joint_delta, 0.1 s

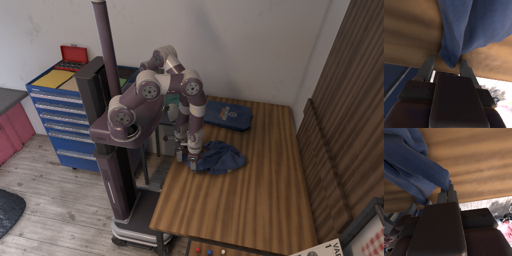R joints -22 46 32 102 52 0 -30, 348 -75 896, 0 -1 -100, 0 -100 1, 7. L joints -35 46 61 87 1 -13 34, 249 60 821, 0 1 -100, 1 -100 -1, 63. Torso joints 860. Base. Camera 476 -926 1865, -13 76 -64, 98 19 3

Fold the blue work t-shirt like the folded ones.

R500500500500500500500499 L500500503500502492498460 B500500500
